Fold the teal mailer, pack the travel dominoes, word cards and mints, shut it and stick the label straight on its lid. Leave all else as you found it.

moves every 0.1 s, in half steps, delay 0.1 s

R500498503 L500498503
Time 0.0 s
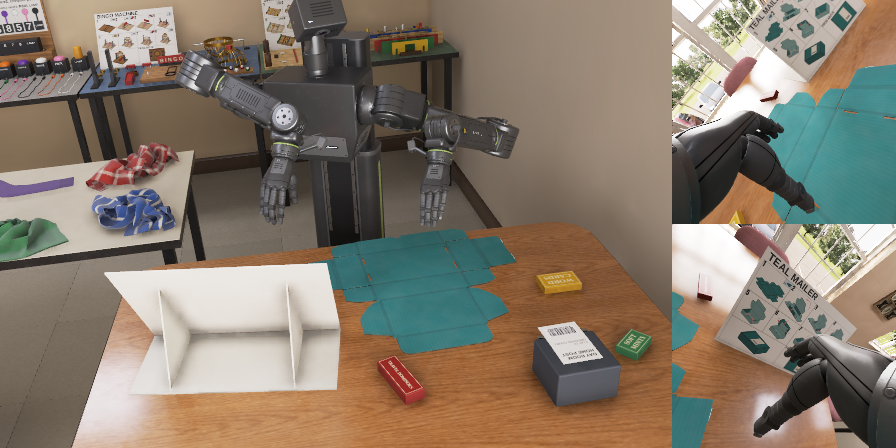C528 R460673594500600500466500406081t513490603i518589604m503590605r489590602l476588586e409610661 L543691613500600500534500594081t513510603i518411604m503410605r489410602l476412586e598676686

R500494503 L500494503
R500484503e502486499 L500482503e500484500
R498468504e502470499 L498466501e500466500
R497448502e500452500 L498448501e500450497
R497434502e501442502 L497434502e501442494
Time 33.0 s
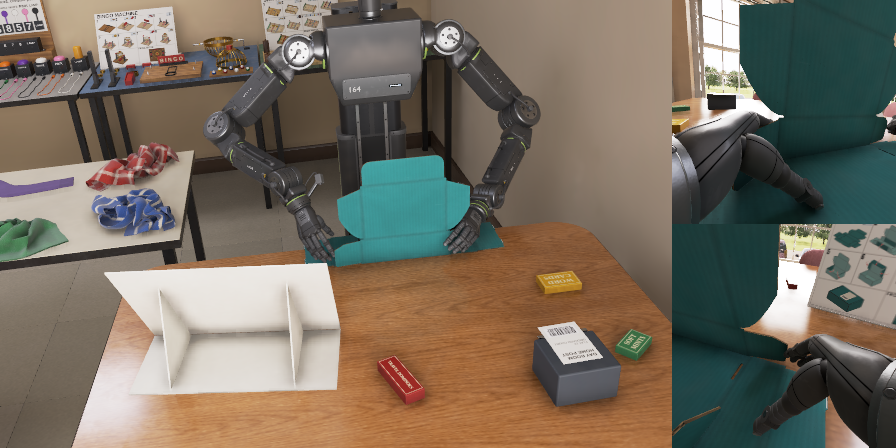C528 R481719631556583508499510400081t513490603i518588605m503590606r489590602l477588586e410666709 L555724633422556472493537593081t522512603i518419606m503410605r489410602l476412586e622675722

R554504502510506490500
R556500538502494499500e512516503 Li500502500
R548496564492486506500
R547494575486480511500 Lt471500495
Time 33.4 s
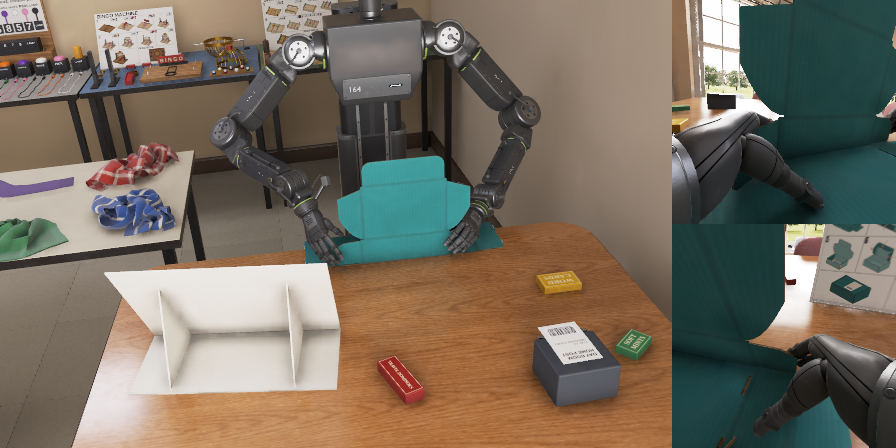C528 R488720631560579510496515401081t513490603i518588605m503590606r489590602l477588586e414669706 L555724633422556472493537593081t522512603i517420606m503410605r489410602l476412586e622675722

R553494570482478513500
R560496555481482515500 Lt471500496i501502501
R563496533484486515500
R564496514487492512500i502500500 Lt472500496i501503501
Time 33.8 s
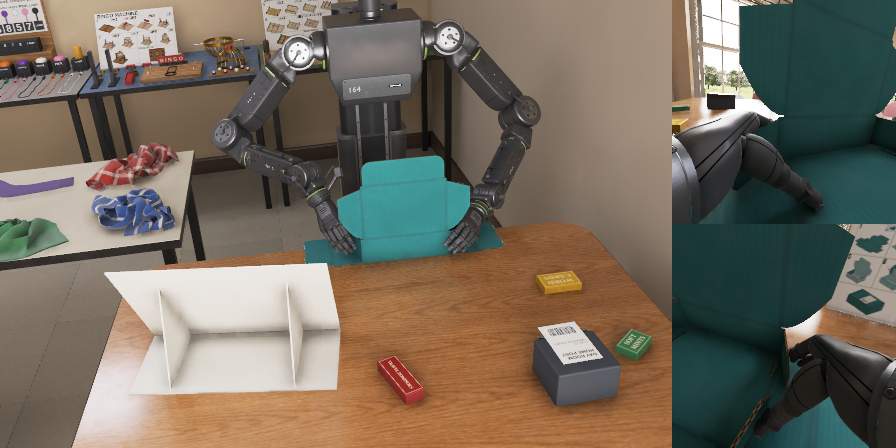C528 R496719641553584508506506400081t512489603i516589604m503590606r489590602l477588586e414671710 L555724633422556472493537593081t522512603i517419606m503410605r489410602l476412586e622675722

R561498501488496511500i503500500 Lt473501496
R553500497492498509500t501500500 Lt472500496
R536500495i503502499
R500498497498502501500t502500500i502504499
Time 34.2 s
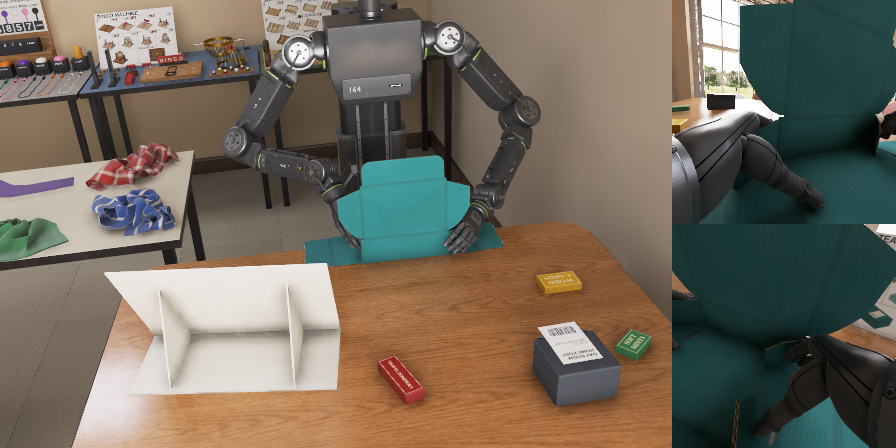C528 R505719642548588504508501400081t512489603i518586605m503590606r489590602l477588586e421677709 L555724633422556472493537593081t522512603i518419606m503410605r489410602l476412586e622675722

R439496499505508496500i502505498 Li500503501
R384494506508514491500t502500500i501506498
R348494512510520487500i500505498e392412550
R340496531511526484500t500499500i499503499 Li500503500
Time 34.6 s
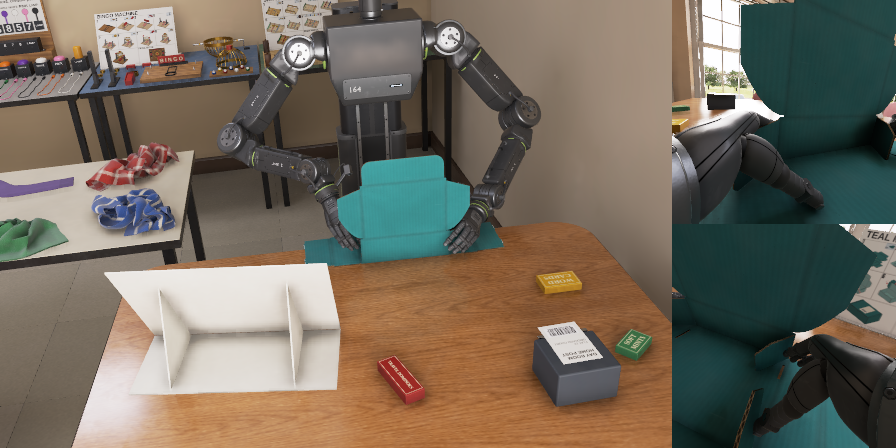C528 R496718642550587504503503400081t513490603i519589604m503590606r489590602l477588586e418675711 L555724633422556472493537592081t522512603i518418606m503410605r489410602l476412586e622675722

R345506557511536482500t499500500i499500500 Li500503500
R357516586511546479500t499500500i499499500 Li500501500
R371526611509554476500
R390528614507552477500
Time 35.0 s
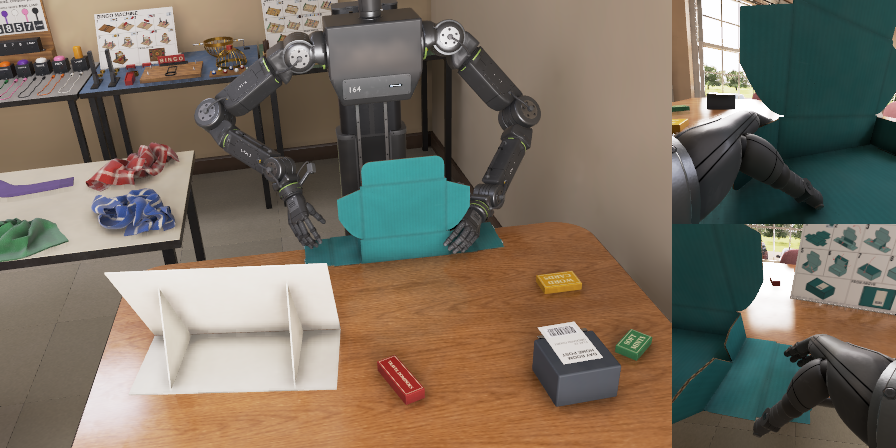C528 R472719651559581498484509402081t513490603i518589604m503590606r489590602l477588586e402660724 L555724633422556472494537593081t522511603i517418606m503410605r489410602l476412586e622675722

R426522584505538484500
R458514547
Li501503500
hold
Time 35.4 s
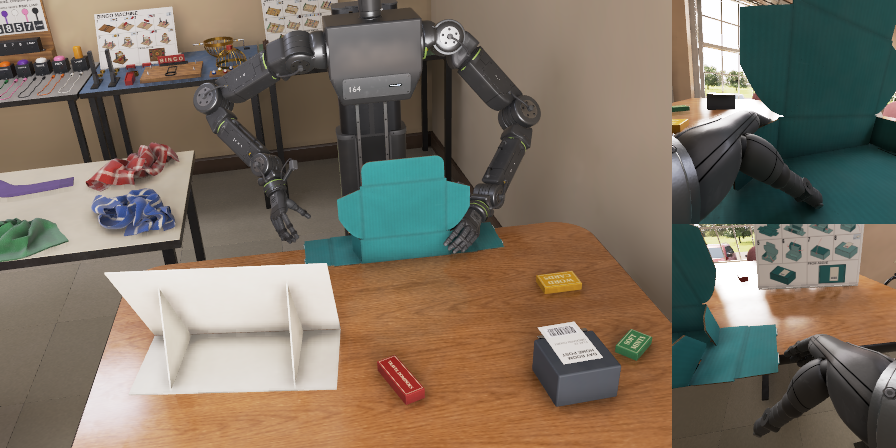C528 R460721663564575487466513407081t513489603i518589604m503590606r489590602l477588586e399654743 L555724633422556472494537593081t522511603i517417606m503410605r489410602l476412586e622675722

hold
Lt472501495i501502501
Li501502501
Li501503501
Lt472502495i501504501
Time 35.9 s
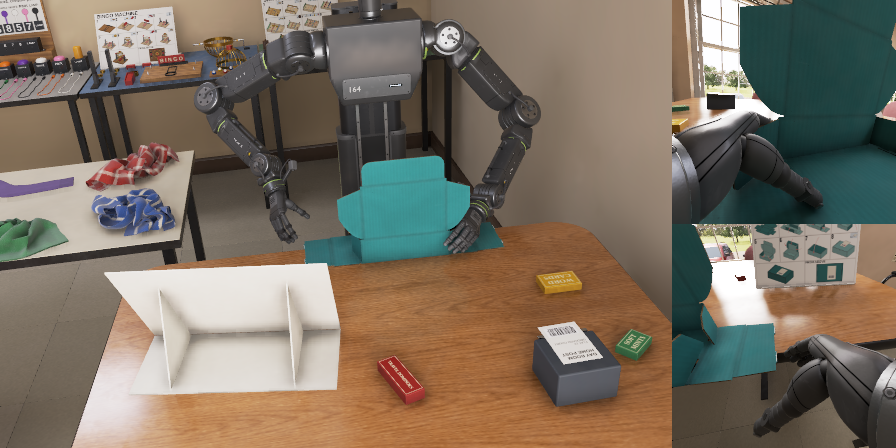C528 R460722664564576487465514407081t513489603i518589604m503590606r489590602l477588586e399654744 L555724633422556472494537593081t522511603i518418606m503410605r489410602l476412586e622675722

hold
Li500504501
Lt473501496
Li500504501
Lt474502496
Lt475502496
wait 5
Lt475502497i500503501
R502506499 Lt476502497
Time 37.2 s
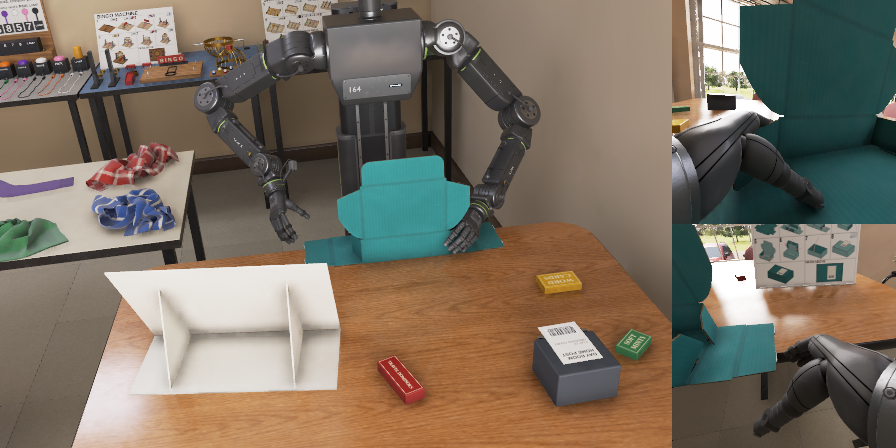C528 R460722664564576487465514407081t513489603i518589604m503590606r489590602l477588586e399654744 L555724633422556471493538592081t523512603i517419606m503410605r489410602l476412586e622675722

R505522504 Li501502500
R509538506 Lt474501497
R515548506500502500500 Lt472501496i501502500
R524546505 Lt471501496i500503501
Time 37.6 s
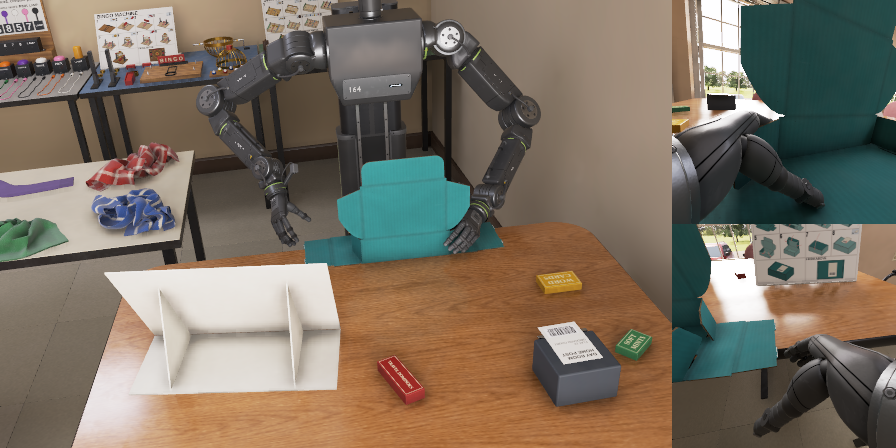C528 R461726664564576487465514407081t513489603i518589604m503590606r489590602l477588586e401657745 L555724633422556472494538592081t523511603i518419606m503410605r489410602l476412586e622675722

R538532504 Lt470501496
R545512503 Lt473502496
R544486505 Lt472501496i500502500
R534468502 Lt470501495
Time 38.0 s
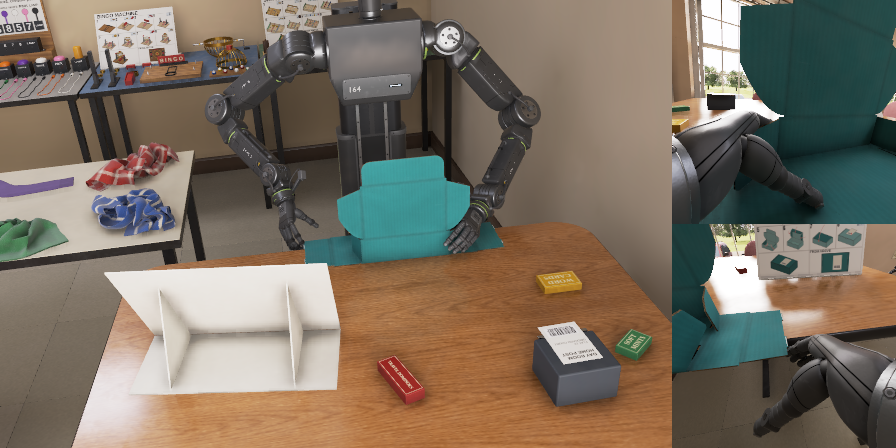C528 R466730665564576486464514408081t513489603i517590603m503590606r489590602l477588586e405663747 L555724633422556472494537592081t523512603i517418606m503410605r489410602l476412586e622675722

R527454502 Li500501500
R526448501497496500500i503494503
R530442500486494501500i505492504 Li501501500
R534440499474492502500i505490504
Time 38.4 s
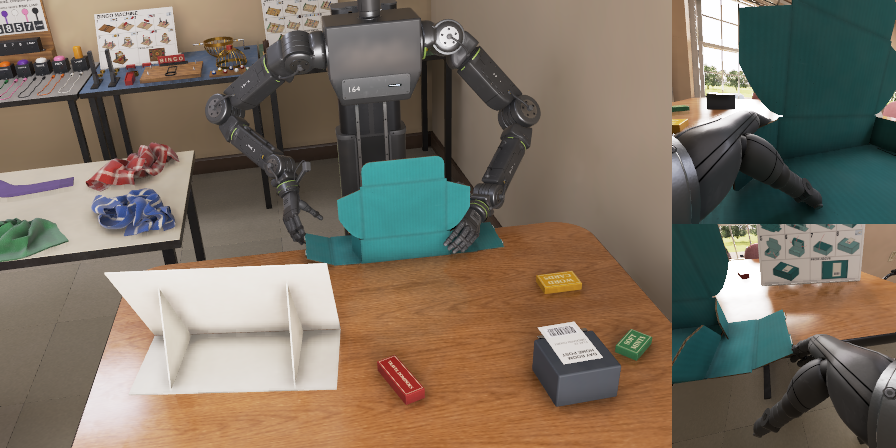C528 R469723665564576485463513408081t513489603i514596601m503590605r489590602l477588586e405663748 L555724633422556472494537593081t521511603i516418606m503410605r489410602l476412586e622675722

R539442498460488507500i504489504 Li502502501
R542446496451484512500i504491503 Li502502501
R547452492447480516500i503493502 Li502503501
R551460494446480518500e554538544 Li502506501
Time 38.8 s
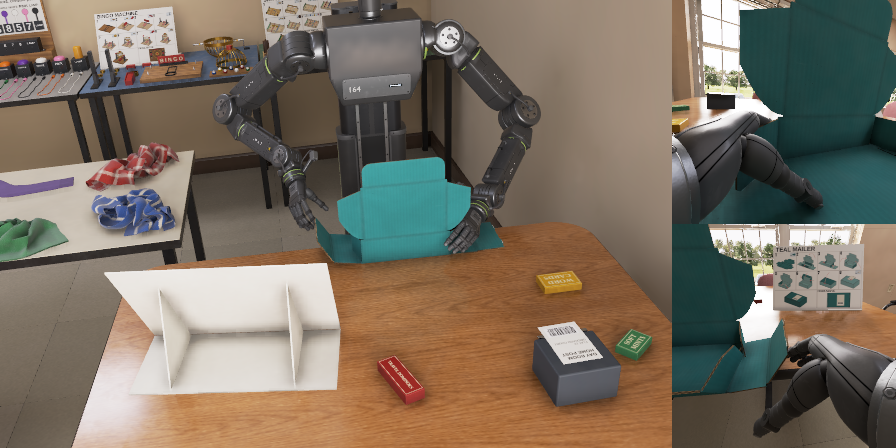C528 R475714664561574473469492405081t513489603i518586605m503590605r489590602l477588586e409665754 L555724633422556472493537593081t522512603i517416605m503410605r489410602l476412586e622675722

R559464498454482522500i502498501e555540533 Li502507502
R566468505462488526500i502500500e563544530 Li502508502
R573474507467496530500e582550535 Li502509502
R576480510470506533500e609554548 Li502508502
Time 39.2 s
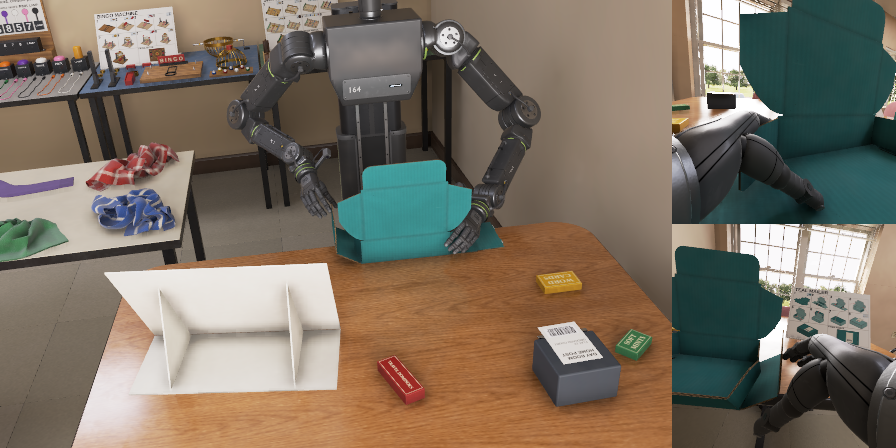C528 R483708664555574460480466408081t513490603i519583606m503590605r489590602l477588586e418672761 L555724633422556472493537593081t522512603i517417606m503410605r489410602l476412586e622675722

R576490507470514533500i500499500 Lt471500495i501506501
R571498501471518532500
R558502481477510525500i499497501
R544504459485500519500i499495501
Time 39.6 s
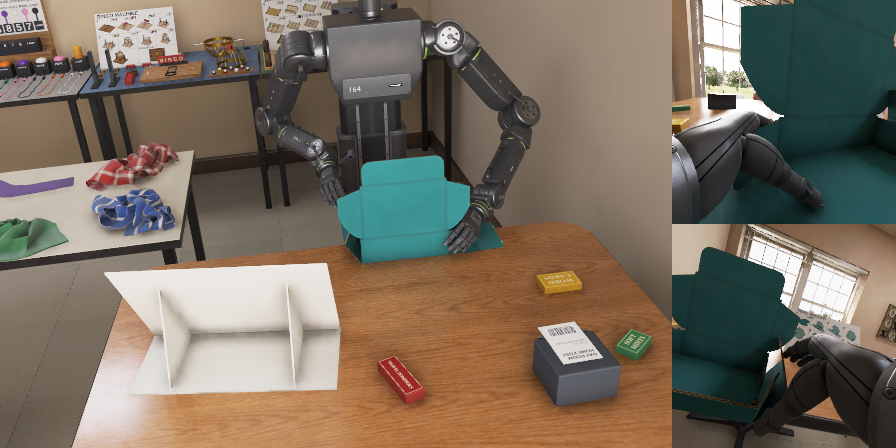C528 R495707664536574443482446418081t513489603i519585605m503590605r489590602l477588586e444682771 L555724633422556471493537592081t522512603i518420606m503410605r489410602l476412586e621675722

R534504439491490514500
R528506434498484514500i500496501
R532508443506476521500i500496501 Lt472501496
R537510457514472532500 Lt473501496i500504501
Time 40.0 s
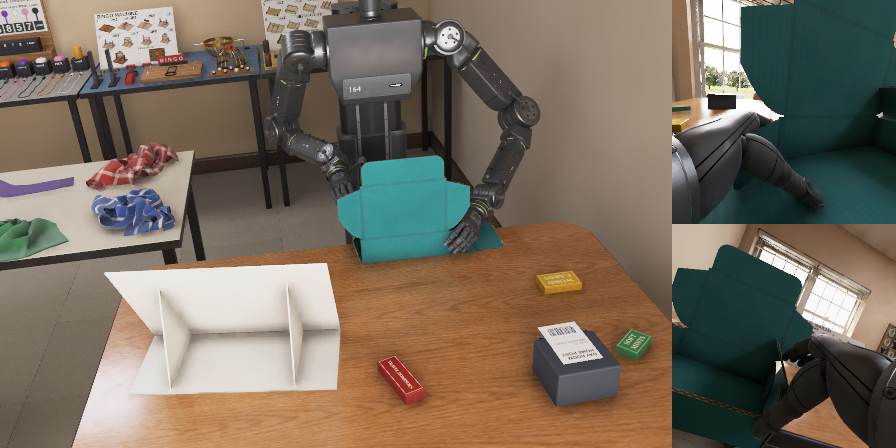C528 R500707656534574442490442419081t512488603i518581606m503590605r489590602l477588586e445686763 L555724633422556471493537592081t522512603i518420606m503410605r489410602l476412586e621675722

R539514468526472541500
R537520477536478548500t501503501i500499500 Lt474501496
R531522481543486550500 Li500504501
R526524485546490548500i500501500
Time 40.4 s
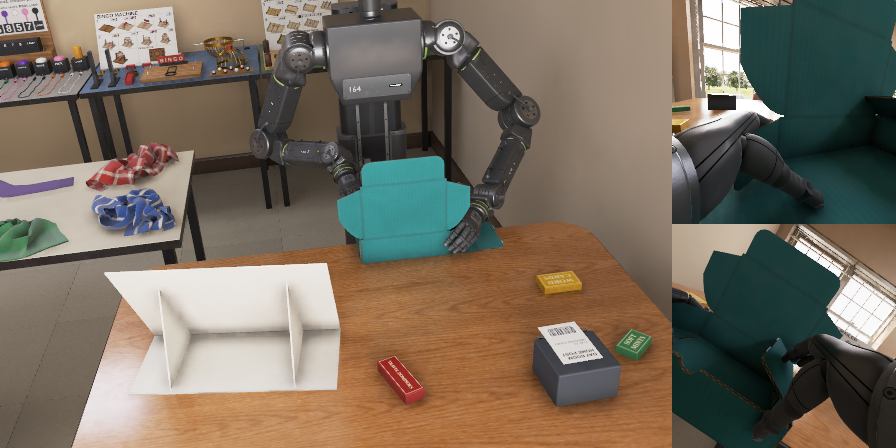C528 R505709651523587457512453412081t512487602i517578606m503590605r489590602l477588586e436689742 L555724633422556471493538592081t523512603i517419606m503410605r489410602l476412586e621675722

R518518491538494537500t501505502i500502500 Li501504500
R512512493527496525500 Li501503500
R506508498515498513500t502505502i501501500 Lt475501497i501503501
Ri501501500 Li500503501
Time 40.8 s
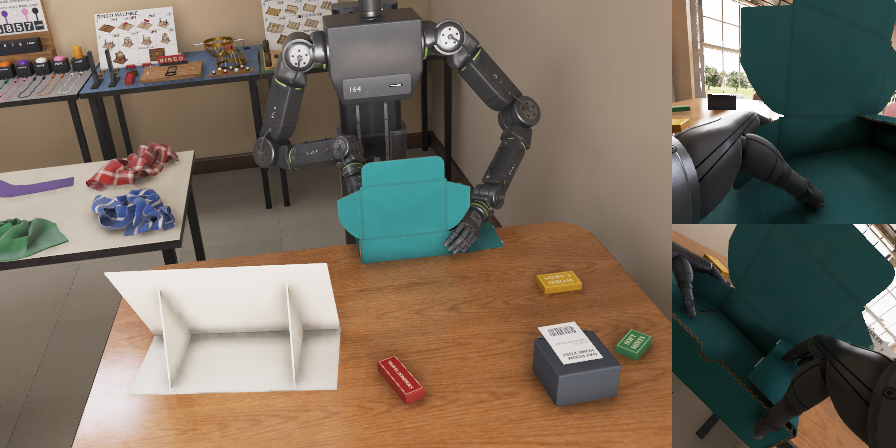C528 R508712650507596475522474406081t512489603i516580606m503590605r489590602l477588586e439691728 L555724633422556471493538592081t523511603i518420606m503410605r489410602l476412586e621675722

Rt502504501 Li500505501
Rt501503501i502501500 Lt476502497i500504501
Lt475502497i500504501
Ri502501500
Li500503500
R500502497t500502500m500499499r500499500l500499500 Lt471501496
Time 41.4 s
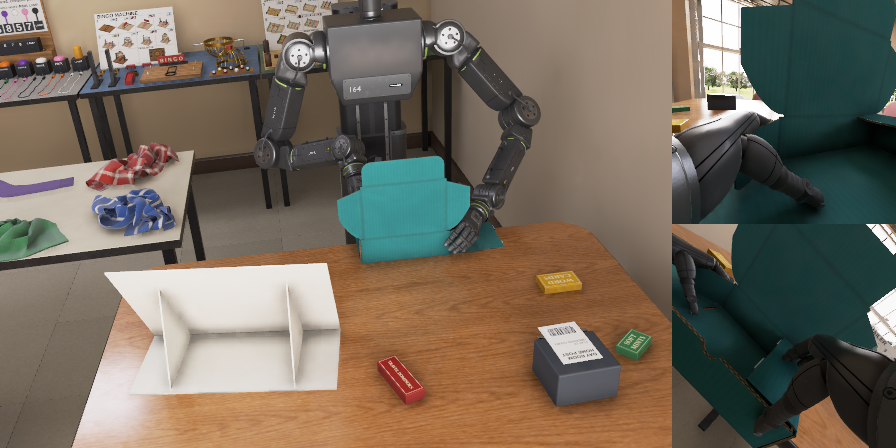C528 R508712650505597476523476406081t513490604i518581606m503590605r489590602l477588586e440691726 L555724633422556472494538592081t523511603i518418606m503410605r489410602l476412586e622675722

R497498500513492508500t499500500i500497500m500495500r500495500l500497502 Lt470501496
R491490502528480517500t500499500e491490442
R490486503535470523500i500498499m500494500r500496500e491488432 Lt470501495
R500482503530464523500i500497499r500496500l500497501e452454381 Lt469501495
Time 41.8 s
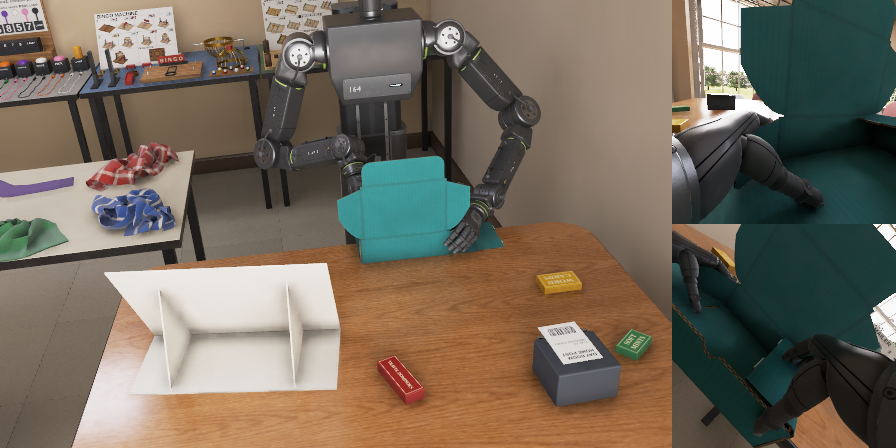C528 R507712651503598481526481405081t513490603i518581606m503588605r490586603l476586587e440691724 L555724633422556472494538592081t523511603i517419606m503410605r489410602l476412586e622675722

R492488503524466522500i500496499m500494500r500496500l500496502e421412349 Lt468501494i501503501
R484494499516464521500i500495500m500494501r500496500l500498501e412400358 Lt467501494
R473500491507456522500i500493500m500494500r500496500l500499501e425410401 Li501504501
R473502488500444523500i500492500m500495500r500496500l500498501 Lt467500494
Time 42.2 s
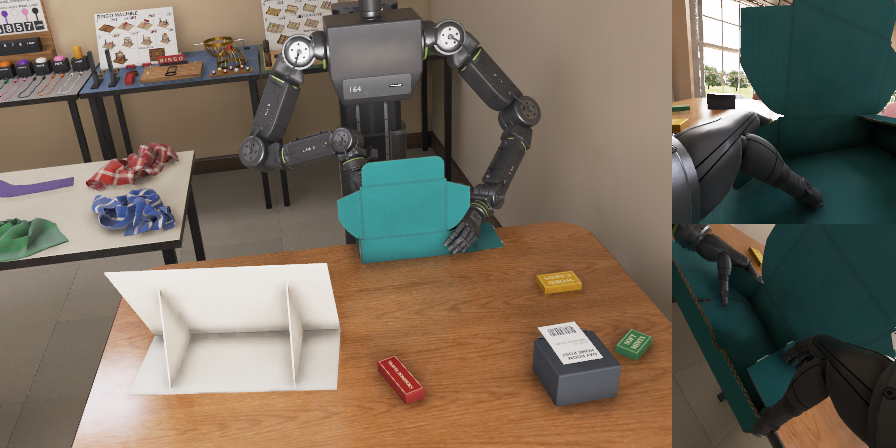C528 R507709652492600494545498411078t513490603i518578605m503582605r490581602l476582589e431682704 L555724633422556472493537593081t522511603i517419606m503410605r489410602l476412586e622675722

R478502484493434523500i500493500m500495500r500496500l500497501
R481502485489430521500i500493500m500495500r500496500l500496502
R484502482483430521500i500493501m500495500r500496500
R485502481476432518500m500495500r500496500l500494502
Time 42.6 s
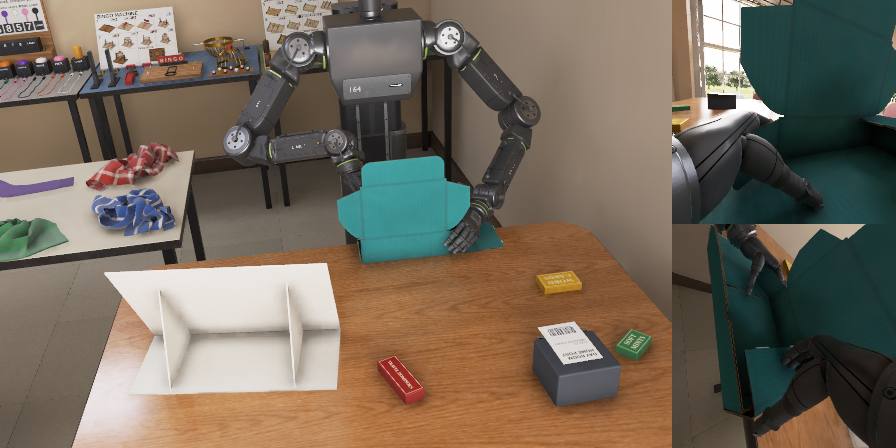C528 R503709649482598488571504430072t513490603i518572605m503576605r490576602l477579590e423672696 L555724633422556472493537593081t522512603i517420606m503410605r489410602l476412586e621675722

R487504480469434516500i500494500m500495500r500496500
R489506476462436513500m500495500r500496500l500495501 Li500504501
R491506474458436511500i500495500m500495500r500495500l500496500
R491508474457438510500i500495500m500495500r500495500l500497500
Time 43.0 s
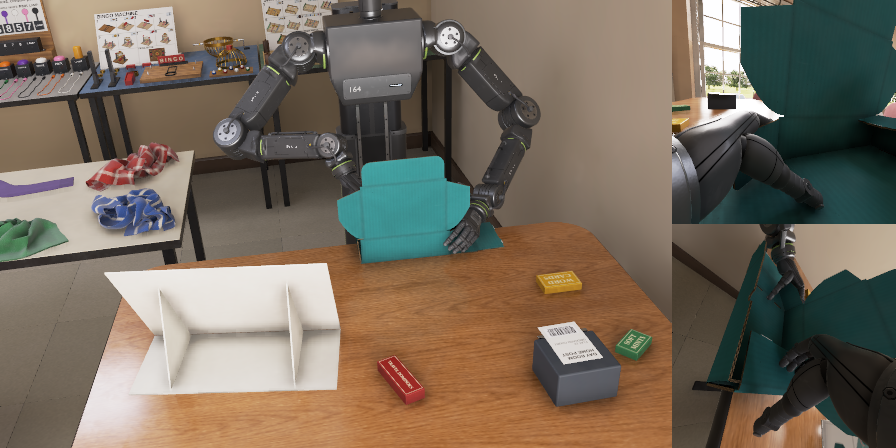C528 R501709646481592467591504459066t513490603i518567605m503570605r490571602l477573592e418666695 L555724633422556472493537593081t522512603i517420606m503410605r489410602l476412586e621675722

R491510474457440510500i500495500m500495500r500495500l500497499
R493516475465448507500i500495500m500495500r500495500l500496500 Lt468499494
R495528476480462503500m500495500r500495500l500496500 Li501504501
R496540478496476501500i500495500m500495500r500495500l500495500
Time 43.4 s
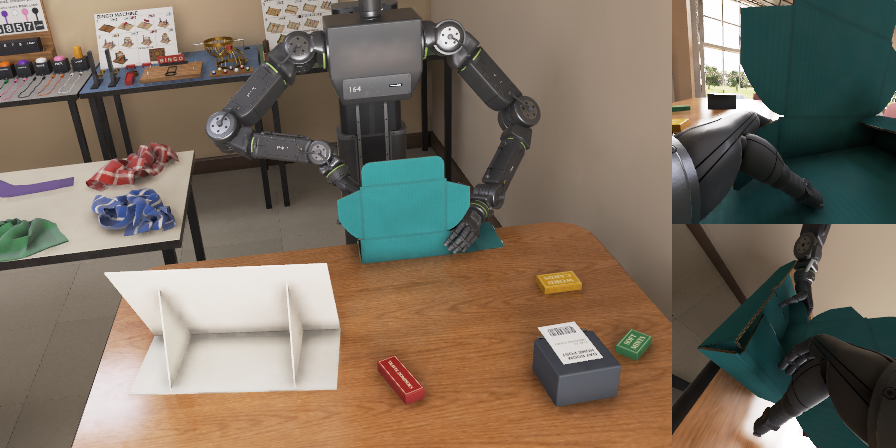C528 R500709642492581443599503490061t513490603i518563605m503563605r490565602l477568592e413661695 L555724633422556471493537592081t522512603i517419606m503410605r489410602l476412586e621675722

R497550480509488498500m500495500r500494500l500496500 Li501504501
R498556481516494495500i500495500m500495500r500494500l500496500 Lt468499494i501505501
R501558484521496494500i500501500m500495500r500494500l500495500
R502554486519498495500t500508502i500498500m500499500l500494500 Lt469499495
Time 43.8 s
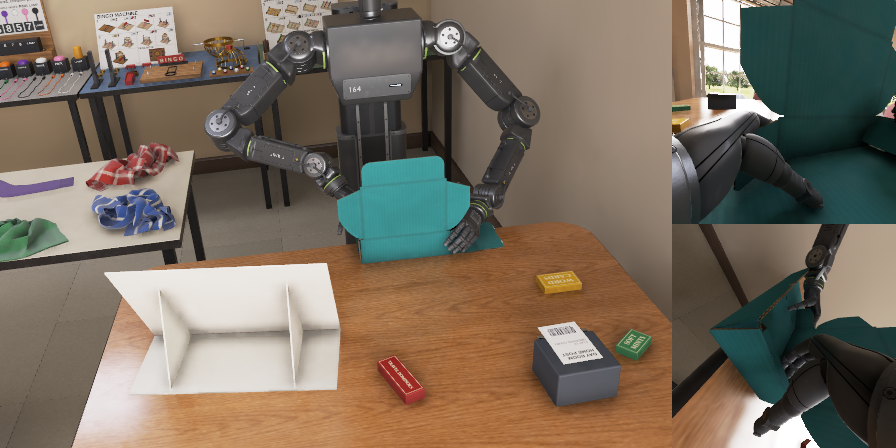C528 R500715639499582442600502501057t513490603i517561605m503558605r490558602l476563592e413659693 L555724633422556471493537593081t522512603i517419606m503410605r489410602l476412586e621675723

R500538490t500512503i500496499m500499499r500497500l500495500 Li502503501
R498522494509500498500t500513502i500495499m500498499r500498499l500496500 Lt470500495
Rt500510501i500495499m500497499 Lt471500496i501504501
Rt500507501r500498499 Lt472500496i501504500
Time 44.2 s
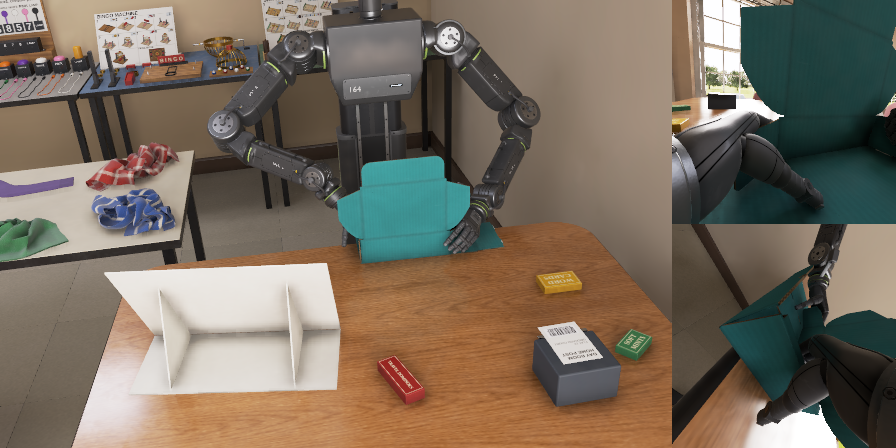C528 R500722637501586449600500502045t513500606i517558605m503557605r490555602l476556592e415659690 L555724633422556471493537592081t523512603i518418606m503410605r489410602l476412586e621675723

Rt500506500i500495499m500497499r500499500l501499500 Li500503500
R500504500t500506500i500495499m500496499 Li500503500
Rt500506500i500495499l500499500 Li500501500
Rt500505500i500494499m501496500r500498500l500499500
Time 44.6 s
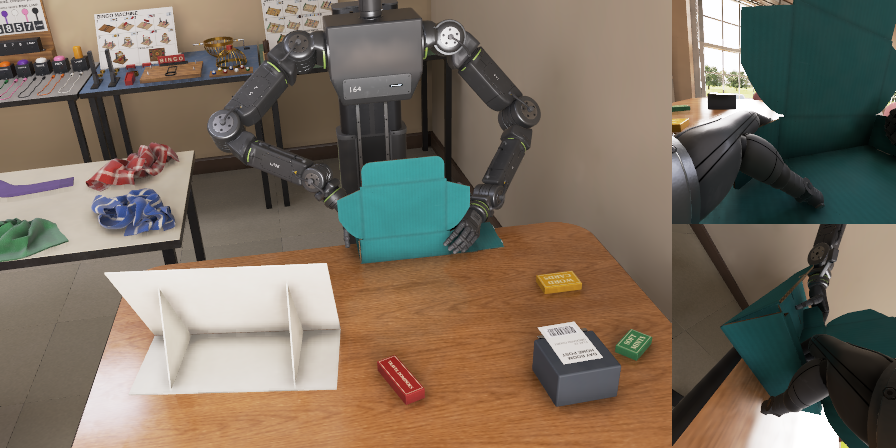C528 R500722637501587450600500502034t513509606i517556604m503556604r489555602l477555592e415659690 L555724633422556472493537592081t523511603i518420606m503410605r489410602l476412586e622675722

Rt500506500i500494499m501496500l500498500 Li500502501
Rt500506499i500494499m500496499
Rt501519494i500480497m500482498r500498499l500494500 Li500503501
Rt501518494i499479497m500482498r500498499l500489500
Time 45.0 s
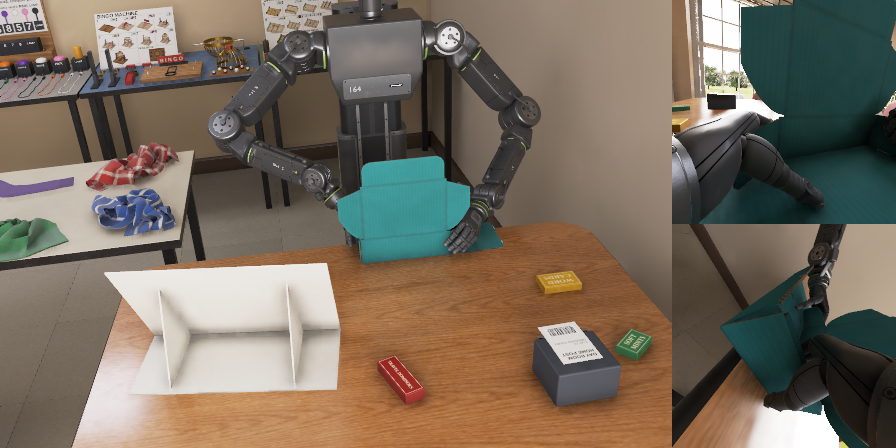C528 R500722637501587450600500502025t513516606i517554604m504553604r489553602l477553592e415659690 L555724633422556472493537592081t523512603i518419606m503410605r489410602l476412586e622675722

Rt501515494i499480495m501483497l500488500
Rt501513495i499483494m502487495
Rt501515495i499486495m502489496r500499500l501497499
Rt502518494i497487495m501490497l501497499
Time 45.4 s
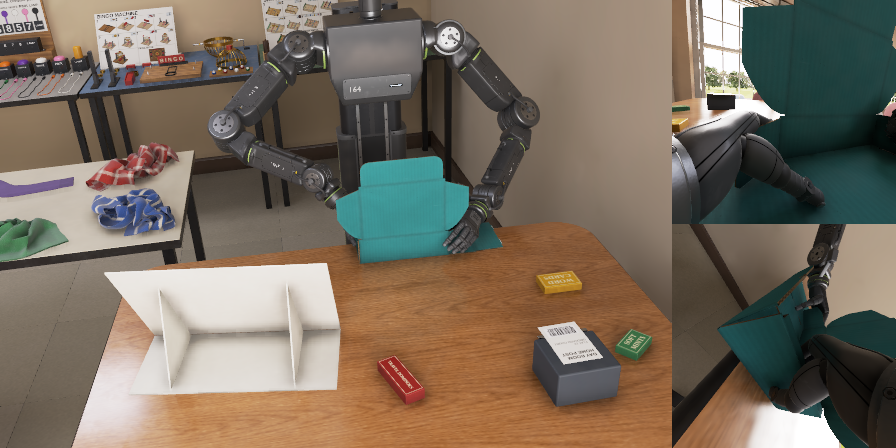C528 R500722637501587450600500502005t513525603i520541605m503542606r489551601l476543593e415659690 L555724633422556471493538592081t524511603i518419606m503410605r489410602l476412586e621675723

Rt501520493i495487494m501490496
Rt502523491i499485493r500499500
Rt503524491m503489494l502497499 Lt470501495
Rt503525490r501498500 Li500503500
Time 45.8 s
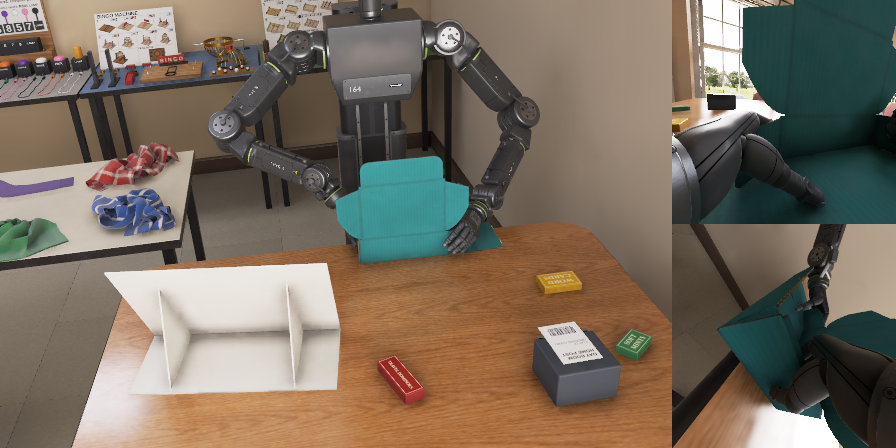C528 R501722637501587450600500503004t513525603i519541605m502542607r489550601l476542593e415659690 L555724633422556471493538592081t524511603i518419606m503410605r489410602l476412586e621676723

Rt503526489i497484492 Li500502500
R496504498499502498500m500488493r500498500l501497499
R496506501492502499500t502525490
R496510501482502499500t502521493i498486494m500489494 Lt470502495i500502501
